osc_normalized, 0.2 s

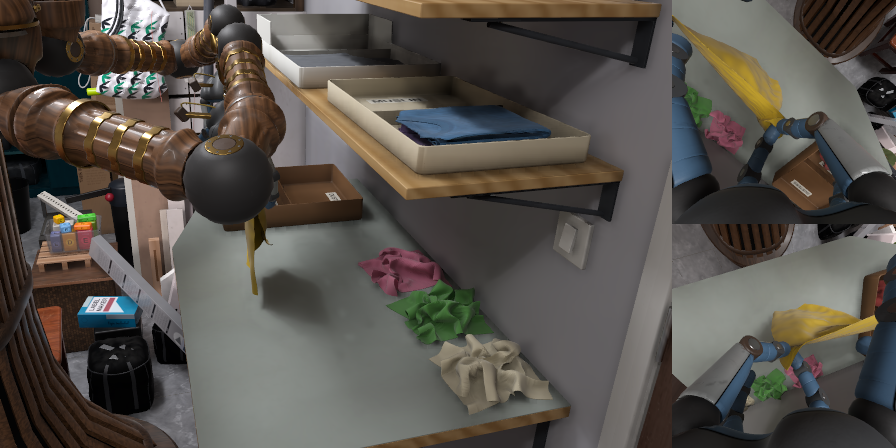R 462 -75 1110, 0 24 -97, 83 54 13, 0, tips 0 0 172, 146 0 157, 0 17 176, -85 0 179. L 461 148 1109, -1 -25 -97, -100 3 0, 0, tips 0 -1 171, 138 0 161, 1 -19 177, -146 0 158. Camera 379 -1275 1552, 21 89 -41, 98 -22 3

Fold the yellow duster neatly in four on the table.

[0.000, 0.000, 0.000, 0.000, 0.000, 0.000, 1.00, 0.000, 0.000, 0.000, 0.000, 0.000, 0.000, 0.000, 0.000, 0.000, 0.000, 0.000, 0.000, -0.002, -0.009, 0.009, 0.001, 0.053, 0.212, 1.00, 0.000, 0.000, 0.000, 0.000, 0.000, 0.000, 0.000, 0.000, 0.000, 0.000, 0.000, 0.000]
